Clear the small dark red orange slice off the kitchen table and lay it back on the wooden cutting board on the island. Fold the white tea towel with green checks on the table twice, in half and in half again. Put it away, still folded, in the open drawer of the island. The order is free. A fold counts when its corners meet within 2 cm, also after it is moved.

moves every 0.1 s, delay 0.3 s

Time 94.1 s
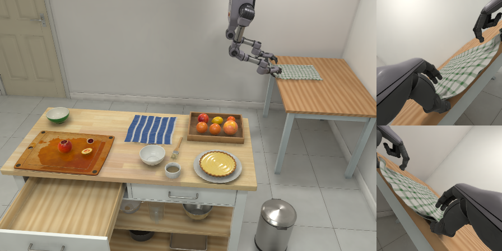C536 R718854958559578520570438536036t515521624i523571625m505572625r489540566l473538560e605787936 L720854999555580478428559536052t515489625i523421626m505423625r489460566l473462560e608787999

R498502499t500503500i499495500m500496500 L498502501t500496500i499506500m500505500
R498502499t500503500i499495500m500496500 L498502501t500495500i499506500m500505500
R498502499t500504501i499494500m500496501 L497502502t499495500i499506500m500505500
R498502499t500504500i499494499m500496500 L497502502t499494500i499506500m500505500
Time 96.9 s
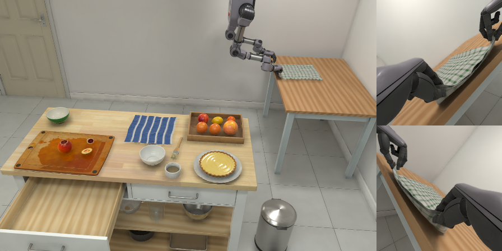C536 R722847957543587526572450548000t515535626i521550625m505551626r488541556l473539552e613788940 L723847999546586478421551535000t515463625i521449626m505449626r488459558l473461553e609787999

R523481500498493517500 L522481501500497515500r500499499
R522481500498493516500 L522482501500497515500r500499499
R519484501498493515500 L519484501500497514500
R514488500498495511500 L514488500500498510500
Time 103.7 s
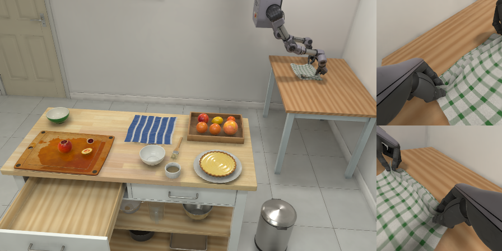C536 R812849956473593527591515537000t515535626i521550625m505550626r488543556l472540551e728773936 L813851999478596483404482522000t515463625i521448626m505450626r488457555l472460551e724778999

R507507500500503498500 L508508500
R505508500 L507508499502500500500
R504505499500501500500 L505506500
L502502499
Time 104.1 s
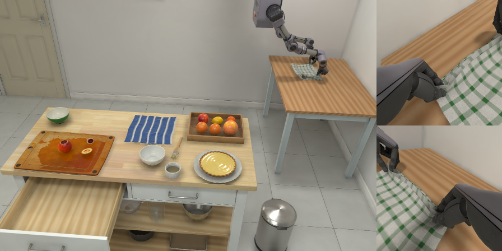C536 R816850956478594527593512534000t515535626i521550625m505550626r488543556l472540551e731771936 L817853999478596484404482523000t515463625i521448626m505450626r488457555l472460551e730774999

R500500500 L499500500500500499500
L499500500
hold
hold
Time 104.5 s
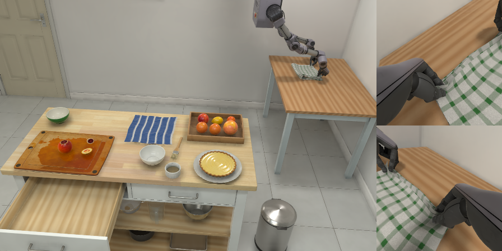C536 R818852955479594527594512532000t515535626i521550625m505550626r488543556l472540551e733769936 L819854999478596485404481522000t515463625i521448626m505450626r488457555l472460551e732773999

hold
hold
Rt502526490i499487495m500490494 Lt502477491i499514495m500510494r500500501
Rt501514494i500500499m500499497r500498503l500499503 Lt501489495i500503498m500501497r500501504l500501503
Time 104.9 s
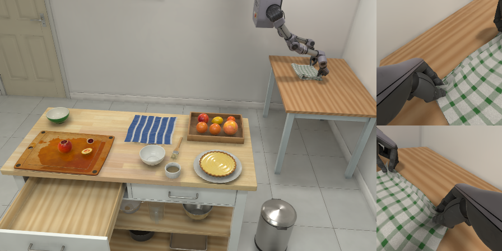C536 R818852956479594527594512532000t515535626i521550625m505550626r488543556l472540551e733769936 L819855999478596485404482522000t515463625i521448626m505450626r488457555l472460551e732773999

Rt500497498i501512501m500512499r500499506l501497506 Lt500505498i501489500m500487499r500501505l500501505
Rt500489499i501513499m500518500r500498508l500499505 Lt500512500i501486500m500482500r500503507l500500506
Rt500486500i502518499m500518500l500499505 Lt500514500i502481499m500482501r500502507l500501505
Rt500490500i501511499m500509500r500499505l500500504 Li501488499m500491500l500501504
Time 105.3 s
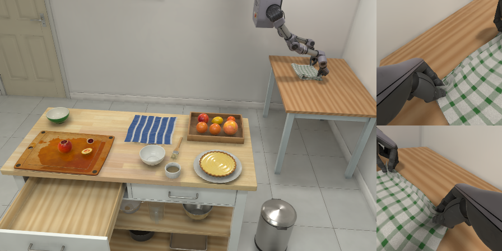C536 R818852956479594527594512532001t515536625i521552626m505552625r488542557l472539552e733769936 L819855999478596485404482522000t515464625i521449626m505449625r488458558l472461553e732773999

Rt500497500i501506500 Lt500503500m500497500
Ll500501501
hold
Li500501500
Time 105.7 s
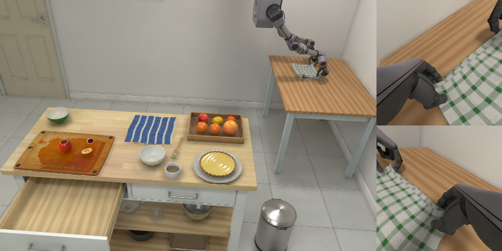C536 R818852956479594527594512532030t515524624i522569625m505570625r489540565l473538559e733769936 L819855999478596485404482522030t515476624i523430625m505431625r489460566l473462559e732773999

hold
hold
R505498500500500498500t500496500i500503500m500503500 L504498500500500497500t500503500i500497500m500497500
R510495500500500495500t500493500i501506500m500507500 L509495500500500493500t500507500i501493500m500494500
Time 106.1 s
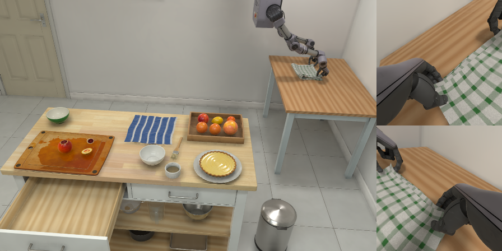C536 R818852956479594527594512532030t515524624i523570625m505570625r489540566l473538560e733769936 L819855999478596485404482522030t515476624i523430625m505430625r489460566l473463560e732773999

R513489499500500493500 L512490500500500490500m500494500
R512484499500500492500 L511484500500500488500
R504477497501499494500 L504477503499500490500
R495473493501498495500 L496471507500500493500
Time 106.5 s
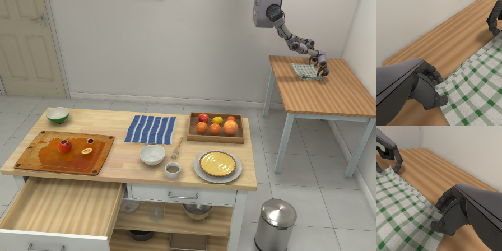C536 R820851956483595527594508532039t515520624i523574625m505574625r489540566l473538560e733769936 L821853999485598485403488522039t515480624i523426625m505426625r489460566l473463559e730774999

R484478486499502498500 L486475515501498497500
R475486480496507500500 L478483521502496501500
R469494478494509502500 L473491525502495503500
R469498478494509502500 L473494525502495503500
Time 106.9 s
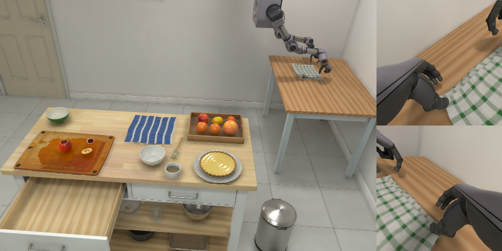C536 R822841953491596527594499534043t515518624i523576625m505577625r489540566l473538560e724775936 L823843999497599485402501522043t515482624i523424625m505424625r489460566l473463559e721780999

R474499479495508501500 L477496522502496502500
R478500482496506501500 L481496518501497502500
R487500489497503501500 L489498511501498501500
hold
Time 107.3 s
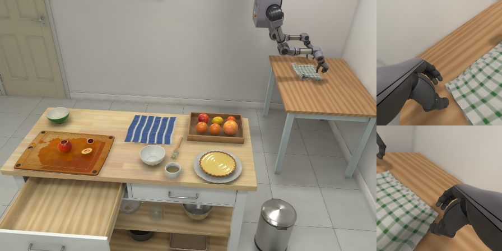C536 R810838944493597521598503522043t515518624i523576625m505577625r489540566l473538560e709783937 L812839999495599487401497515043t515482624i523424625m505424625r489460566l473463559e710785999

hold
hold
L499500500 B499500500
B492500502
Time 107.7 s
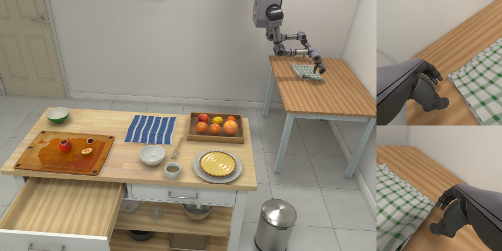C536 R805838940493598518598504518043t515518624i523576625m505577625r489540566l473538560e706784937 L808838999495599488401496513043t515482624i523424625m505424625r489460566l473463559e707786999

B479500506
B464500510
B451500513
R497501500 B442499516
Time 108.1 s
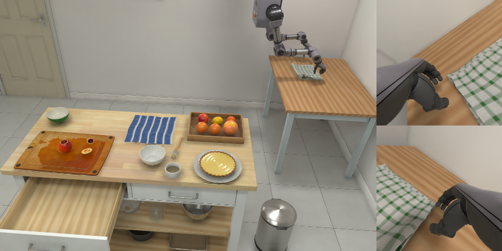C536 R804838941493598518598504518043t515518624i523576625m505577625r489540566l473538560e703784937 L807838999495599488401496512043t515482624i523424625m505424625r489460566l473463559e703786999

B438499517
B437499517
B442500516
B451500514
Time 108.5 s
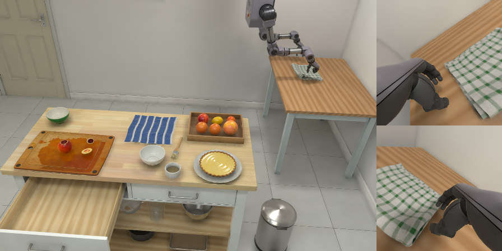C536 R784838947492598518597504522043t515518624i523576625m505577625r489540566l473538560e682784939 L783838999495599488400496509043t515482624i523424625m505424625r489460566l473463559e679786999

B463500510
B478500506
hold
hold
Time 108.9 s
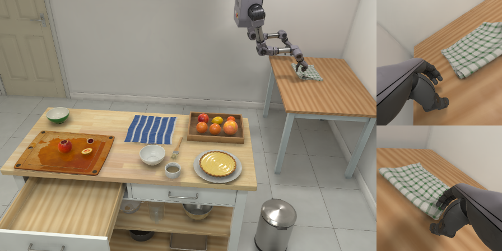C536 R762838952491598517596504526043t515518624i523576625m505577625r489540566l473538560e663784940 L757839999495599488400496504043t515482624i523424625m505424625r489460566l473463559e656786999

hold
hold
hold
hold
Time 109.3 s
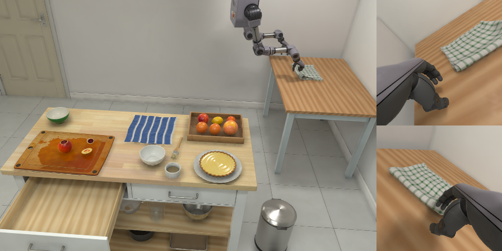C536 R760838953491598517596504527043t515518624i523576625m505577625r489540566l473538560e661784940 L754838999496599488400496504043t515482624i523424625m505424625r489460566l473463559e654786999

hold
R505501501501500499500t500497500i500503500m500502500 L506502491500501499500
R509503502501501498500t500496500i500504500m500503500 L511504482499503498500
R515503502502502496500 L518506473499504496500
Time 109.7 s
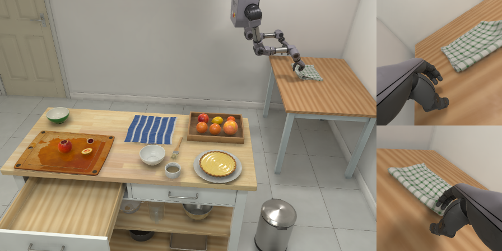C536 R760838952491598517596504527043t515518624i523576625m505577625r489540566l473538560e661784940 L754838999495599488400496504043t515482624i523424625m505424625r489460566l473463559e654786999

R517504503502502496500 L520507470499504495500
R518505503502502496500 L520508467499504495500
R517506503503502495500 L521508466499505495500
R517506503503502494500 L521508468499505495500
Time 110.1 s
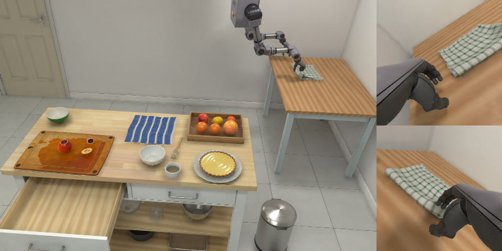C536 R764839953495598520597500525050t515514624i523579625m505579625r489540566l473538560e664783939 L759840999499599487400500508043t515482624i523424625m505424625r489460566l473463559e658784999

R515510503502502494500 L519510470499505495500
R512517504499503495500 L515515474499504495500
R508525503497503497500 L511520480
R502524503496502498500 L505520489500500499500
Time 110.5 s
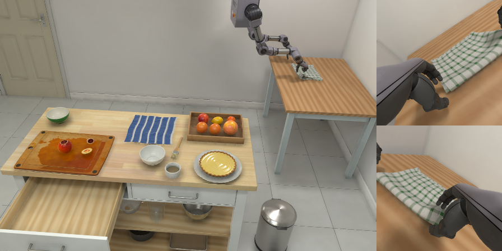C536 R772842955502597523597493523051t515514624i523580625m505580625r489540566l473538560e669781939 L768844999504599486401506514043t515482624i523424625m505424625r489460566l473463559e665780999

R500519501497502499500 L502517496501499499500
R498515501 L500514500
R498514500498500500500 L499513500501499500500
R499512500 L500511500502499500500
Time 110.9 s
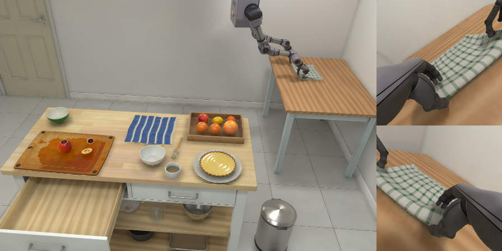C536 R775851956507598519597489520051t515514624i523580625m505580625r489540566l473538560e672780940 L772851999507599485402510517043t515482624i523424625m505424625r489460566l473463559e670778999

R499510500 L500511500
R499507500499501500500 L500507500501499500500
hold
hold
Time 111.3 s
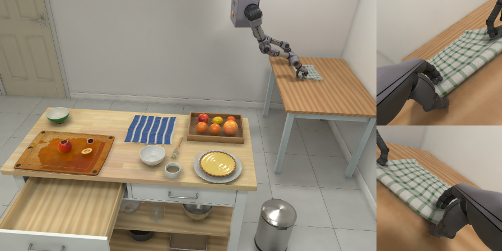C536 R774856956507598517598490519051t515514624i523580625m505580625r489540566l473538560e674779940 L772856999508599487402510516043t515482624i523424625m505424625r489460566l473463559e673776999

hold
R500502500500500503500 L500502500500500503500
R501503500499500506500 L501503500501500506500
L501503500501500505500t500501500
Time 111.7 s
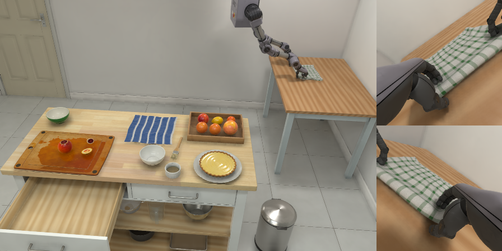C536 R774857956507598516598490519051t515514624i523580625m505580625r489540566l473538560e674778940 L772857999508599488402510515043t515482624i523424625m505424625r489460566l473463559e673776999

hold
Rm500502501 L497502500m500498501
Lm500498501
Rt500503500i500499500m500500501 Lt500498500i500501500m500500501
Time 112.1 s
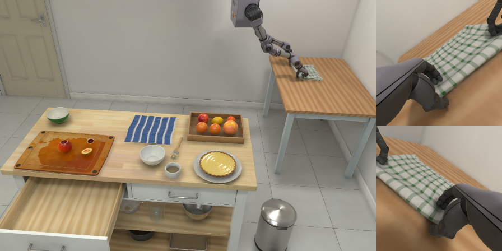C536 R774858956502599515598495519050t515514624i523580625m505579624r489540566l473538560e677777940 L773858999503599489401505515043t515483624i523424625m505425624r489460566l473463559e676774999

Rt500505500i500495500m500496501 Lt500495500i500504500m500504501
Rt500505500 Lt500495500
R498502500500500501500t500504500i500495500m500496500 Lt500495500i500504500m500504500
Rt500504500i500496500m500495500 Lt500496500i500504500m500505500
